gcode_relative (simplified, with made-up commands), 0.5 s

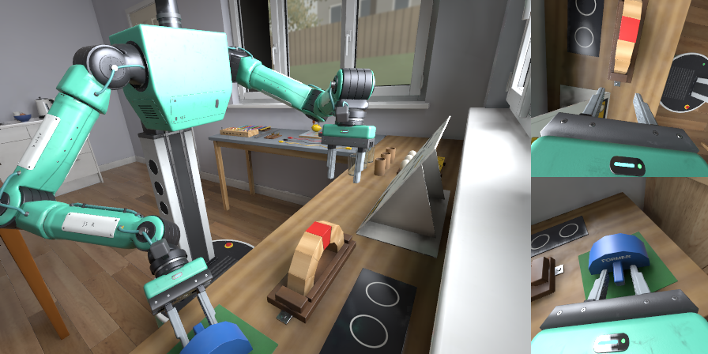R 572 -419 28, 79 -22 -58, -26 -96 0, 41. L 656 -14 194, 0 -18 -98, -100 0 0, 54. Base. Camera 867 -570 430, -59 72 -37, 79 61 -8

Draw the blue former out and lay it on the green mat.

T1 G91 G1 X-40.5 Y12.2 Z36.5 A0.0 B0.0 C0.0 S72.5
